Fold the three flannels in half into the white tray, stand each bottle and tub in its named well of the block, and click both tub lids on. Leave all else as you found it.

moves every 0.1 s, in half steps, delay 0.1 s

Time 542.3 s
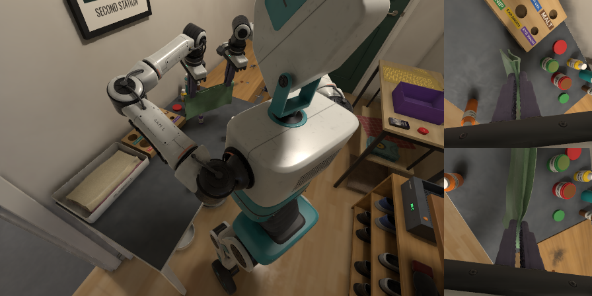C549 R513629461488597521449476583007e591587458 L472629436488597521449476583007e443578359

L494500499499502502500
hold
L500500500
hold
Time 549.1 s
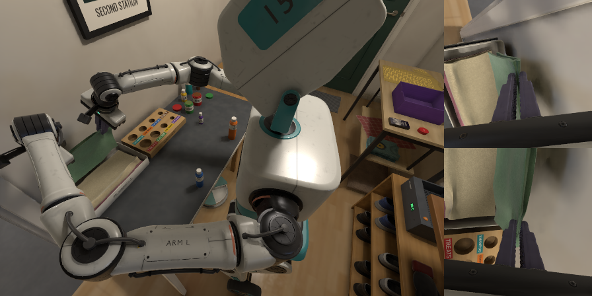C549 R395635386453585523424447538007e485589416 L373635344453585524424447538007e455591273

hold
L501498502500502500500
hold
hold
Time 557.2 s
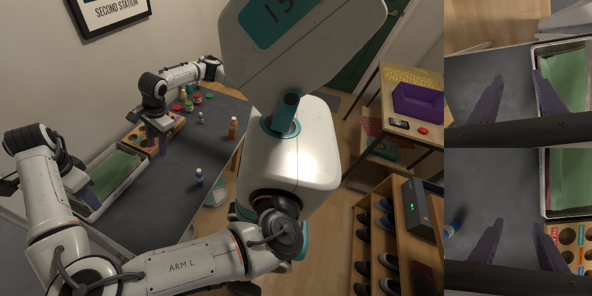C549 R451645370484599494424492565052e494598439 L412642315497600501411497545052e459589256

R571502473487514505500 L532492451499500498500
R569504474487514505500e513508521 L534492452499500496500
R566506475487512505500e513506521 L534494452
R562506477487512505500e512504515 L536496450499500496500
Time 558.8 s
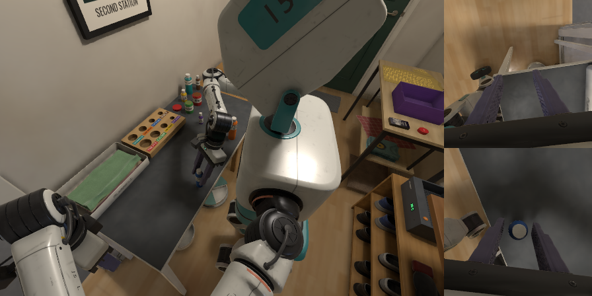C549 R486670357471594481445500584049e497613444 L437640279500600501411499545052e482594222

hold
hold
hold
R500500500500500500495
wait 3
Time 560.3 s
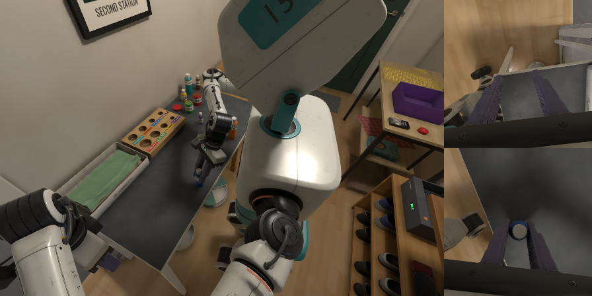C549 R486670357471594481445500584029e497614444 L437640279500600500411500545052e482594222

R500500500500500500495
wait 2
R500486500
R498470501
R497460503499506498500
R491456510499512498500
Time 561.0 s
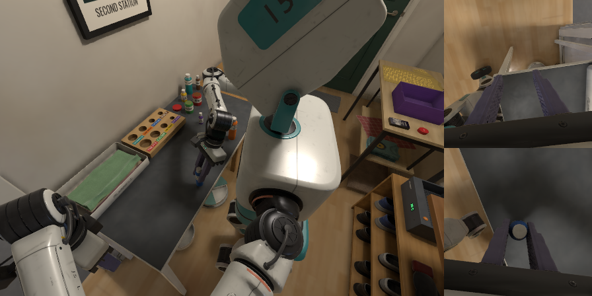C549 R485665357471594481446500584029e497610444 L437640279500600500411500545052e482594222

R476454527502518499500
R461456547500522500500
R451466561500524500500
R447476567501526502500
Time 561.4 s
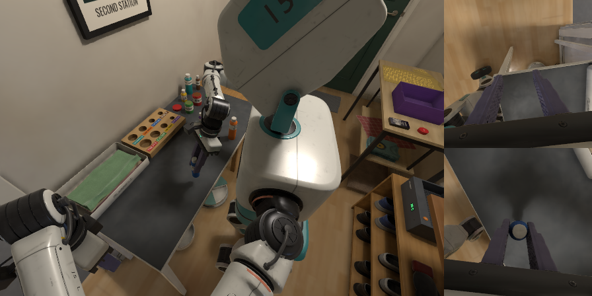C549 R479656365469594485459501591028e501605450 L437640279500600500411500545052e482594222

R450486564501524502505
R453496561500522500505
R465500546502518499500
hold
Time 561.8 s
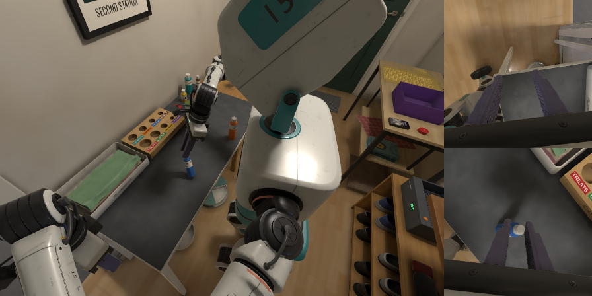C549 R469653379467594491475501597024e508605457 L437640279500600500411500545052e482594222

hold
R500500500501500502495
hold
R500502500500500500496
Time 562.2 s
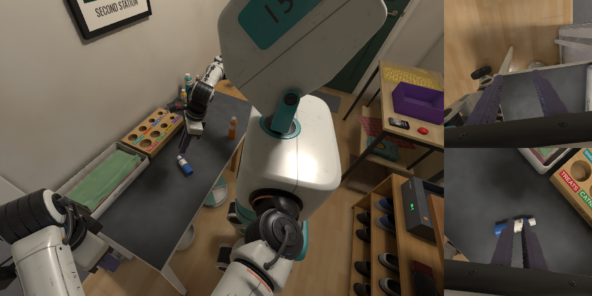C549 R468653380466594492477500597014e508605457 L437640279500600500411500545052e482594222

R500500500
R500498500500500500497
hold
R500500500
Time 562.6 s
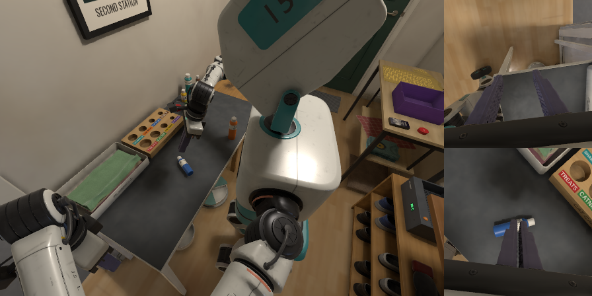C549 R468653380466594492477500597004e508605457 L437640279500600500411500545052e482594222

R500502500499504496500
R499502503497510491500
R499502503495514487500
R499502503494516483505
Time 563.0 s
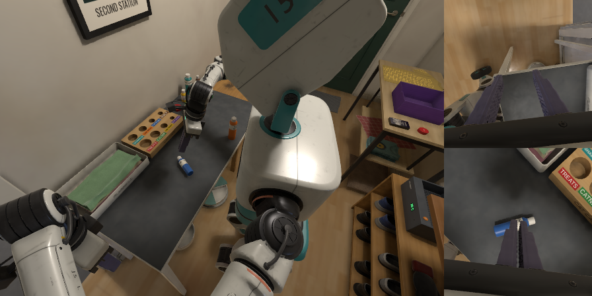C549 R467653380469595492481502598004e507605456 L437640279500600500411500545052e482594222

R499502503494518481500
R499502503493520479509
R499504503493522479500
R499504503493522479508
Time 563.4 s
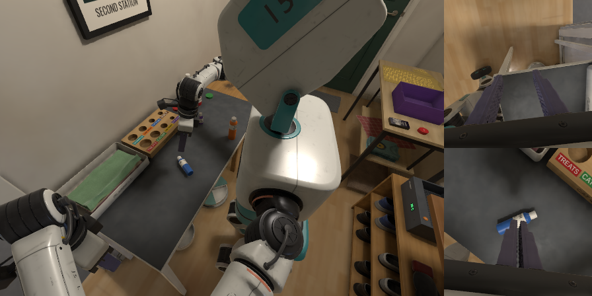C549 R467654381484598491498509600013e505606455 L437640279500600500411500545052e482594222

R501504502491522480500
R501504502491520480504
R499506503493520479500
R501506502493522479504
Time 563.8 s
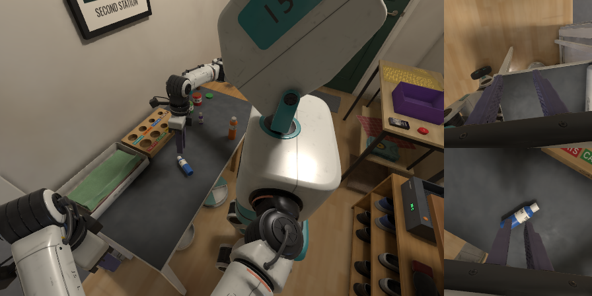C549 R467655381497599486516515598022e505607454 L437640279500600500411500545052e482594222

R500508500493522479500
R500508500493520479504
R502508499493520479500
R502506499494520481504
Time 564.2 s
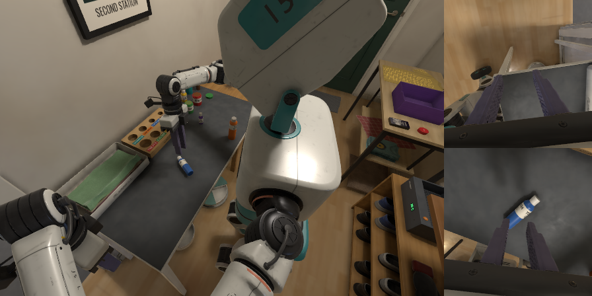C549 R467656381511597479534516593030e504610453 L437640279500600500411500545052e482594222

R500508500494520481500
R500508500493522479504
R502510499493522479500
R501510497493520479504
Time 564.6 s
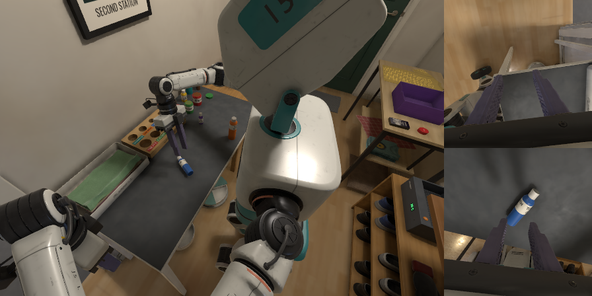C549 R467658381521594473549515586038e504612453 L437640279500600500411500545052e482594222

R501510497493520479500
R501510497493522479505
R501512497493522479500
R501512497493520479504
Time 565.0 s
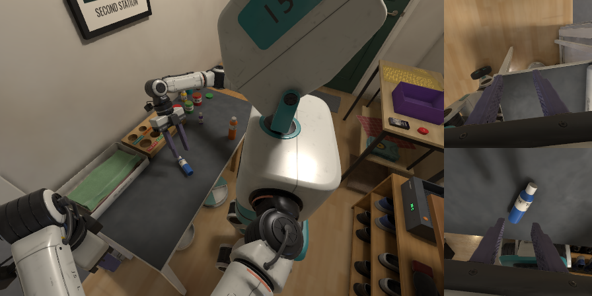C549 R468660381531587462566509575047e505616452 L437640279500600500411500545052e482594222

R501514497491520480500
R501514497492520482503
R501516497494518483500
R501522496495514487500e505510502
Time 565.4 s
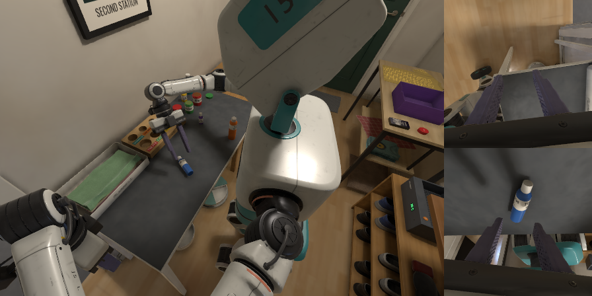C549 R468664380537579451577503564054e506620453 L437640279500600500411500545052e482594222

R501540497
R500552500499502498500
R500552500
R500546500
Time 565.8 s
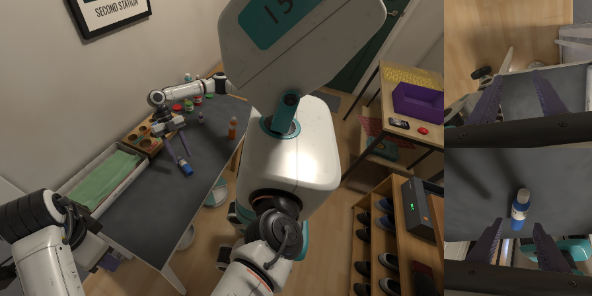C549 R468673380539576448580500560054e507624452 L437640279500600500411500545052e482594222

R500534500
R500522500
hold
hold
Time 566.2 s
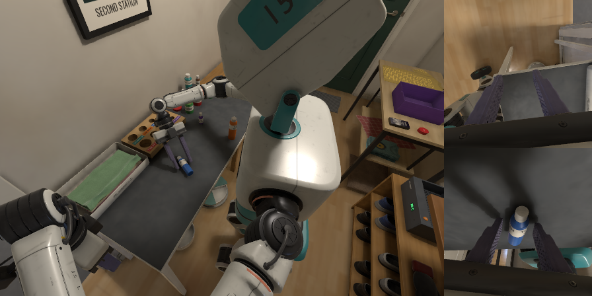C549 R468679380539576448580500560054e508626452 L437640279500600500411500545052e482594223

R500500500
hold
R500500500500500500460
R500500500500500500460
R500500500500500500460
hold
R500500500500500500460
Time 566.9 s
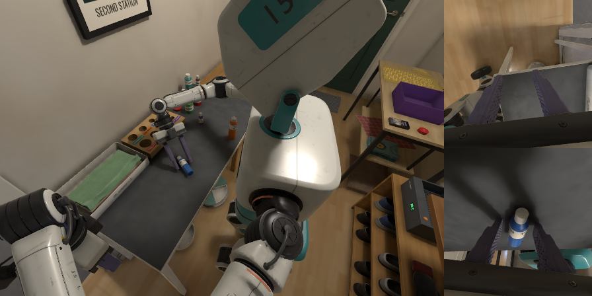C549 R468679380538577448580500560035e508626452 L437640279500600500411500545052e482594223

R500500500500500500490
R500500500500500500490
R500500500500500500490
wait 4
R500494500
R500488500
R500480500
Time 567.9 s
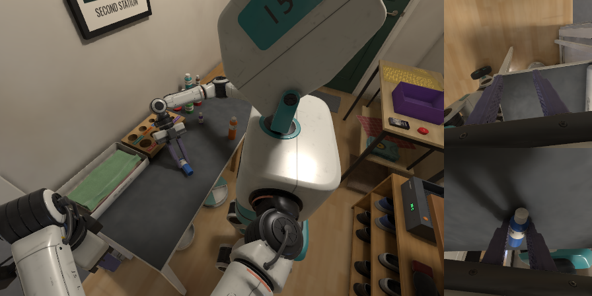C549 R468678380538577448580500560029e508626452 L437640279500600500411500545052e482594223

R500474500
R500472500
R500474500
R500480500
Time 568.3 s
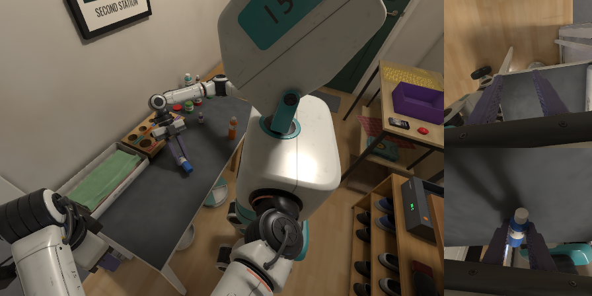C549 R468673380538577449580500560029e507624452 L437640279500600500411500545052e482594223

R500486500
R500492500
hold
hold
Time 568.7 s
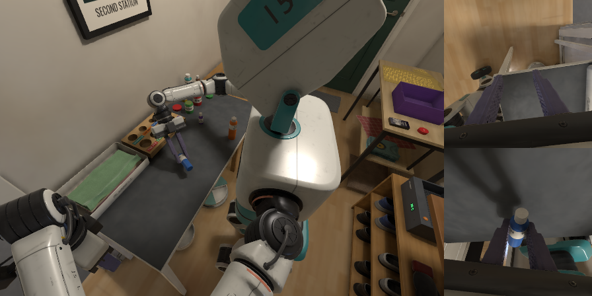C549 R468670380538577448580500560029e507623452 L437640279500600500411500545052e482594223

hold
R498496501503500503500
R499490503509498508500
R499484504512498511500
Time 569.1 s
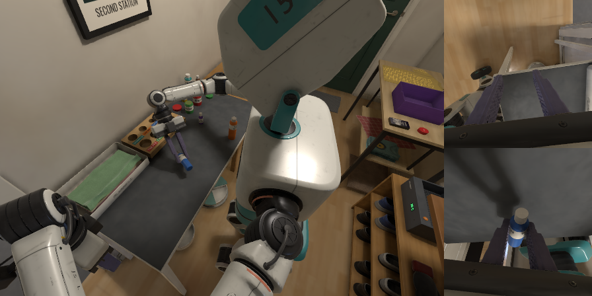C549 R468669380536579451580500560029e507622453 L437640279500600500411500545052e482594223

R498482505515496514500
R496478508518496515500
R496478508520496516500
R494478508521496518500
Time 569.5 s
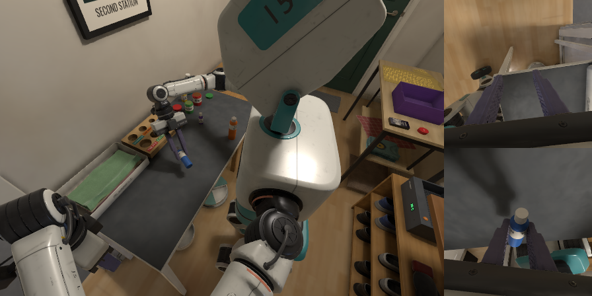C549 R467666381529587461578501562029e506618453 L437640279500600500411500545052e482594223

R495478510520494516500e491460499
R495478510520494516500e490466495
R495480510521496518500e492474494
R495482510521496518500e492472494
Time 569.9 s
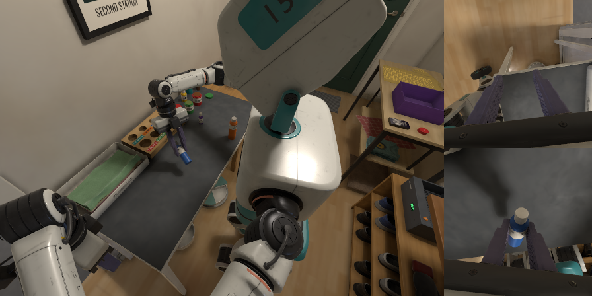C549 R466660384516596479576501565029e504609453 L437640279500600500411500545052e482593222

R494484513520496516500
R494484513520496516500
R494486513521494518500
R494488513519494519500
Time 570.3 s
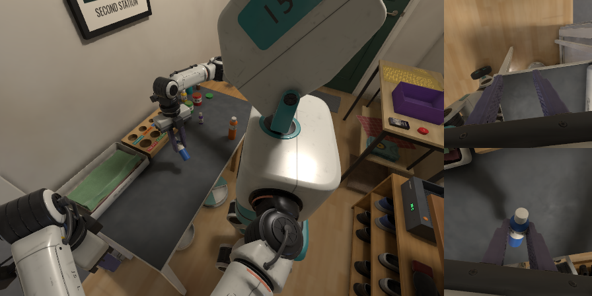C549 R465657386506600494574500568029e503605452 L437640279500600500411500545052e482594222

R492490513517492519500
R489490518515492520500
R488490521515492520500
R487488524517492519500
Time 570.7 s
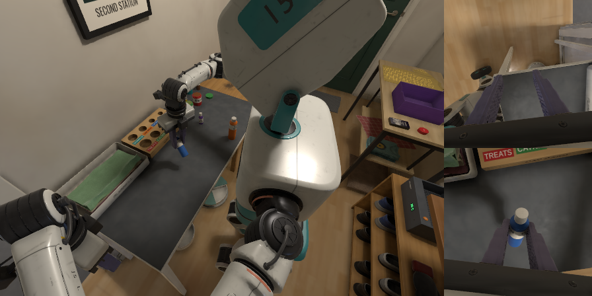C549 R463655390488599508569502573029e503600452 L437640279500600500411500545052e482594222

R486488526517492519500
R483490529517492519500
R481490532518492521500
R481490532518494521500
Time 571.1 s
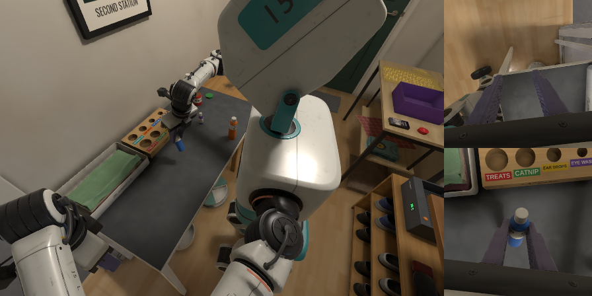C549 R459652397472594520564502577029e504597453 L437640279500600500411500545052e482594222

R479490532517494519500
R478490533515492520500
R478492535515492520500
R478492535518492521500
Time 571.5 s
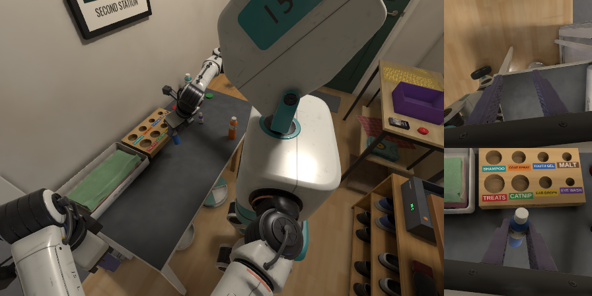C549 R454651404457585530559502581029e507596456 L437640279500600500411500545052e482594222

R476492536518492521500e515492514
R474494536515492518500
R474496536512494515500
R471498539508494510500
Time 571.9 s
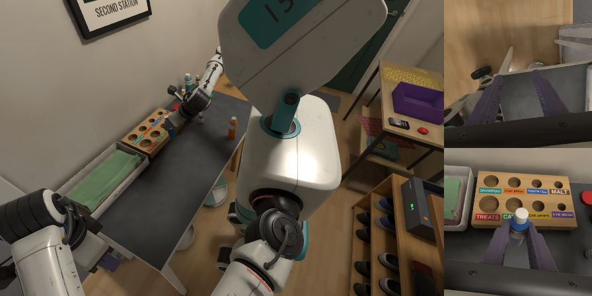C549 R449649412444574536554500584029e511596459 L437640279500600500411500545052e482593222

R466500541504494507500
R461504545504496507500
R456504549504496507500
R452504550503494508500
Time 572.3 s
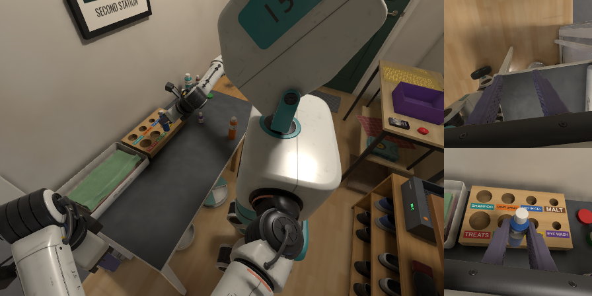C549 R442650421439571537551500586029e515597463 L437640279500600500411500545052e482593222

R451506553503494508500e530506519
R450508553504494507500e524502515
R448508552504494507500
R450508551502496506500
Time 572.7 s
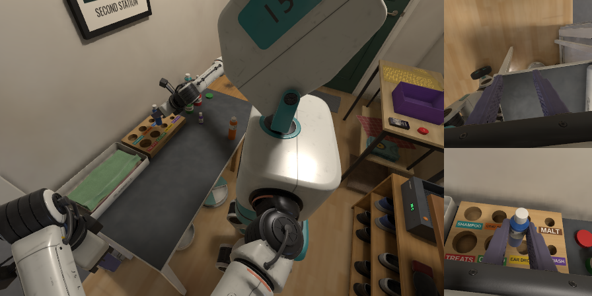C549 R431651433434566536548500588029e521599466 L437640279500600500411500545052e482594222

R453510548502496506500
R458514544
R464518536
R479520520
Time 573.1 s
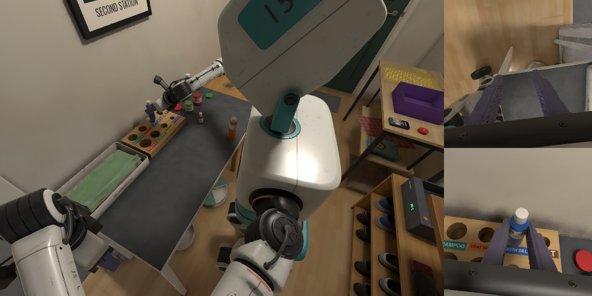C549 R421654443432564535546500589029e524601468 L437640279500600500411499545052e482594222

R493522504
R500514500
hold
R502500499
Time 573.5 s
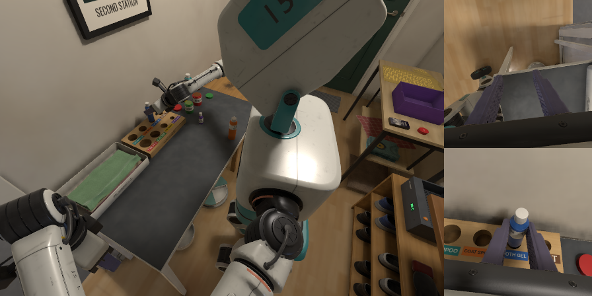C549 R419658445432564535545500589029e523603468 L437640279500600500411500545052e482594222

hold
hold
R500502500
R502504499
R501506497
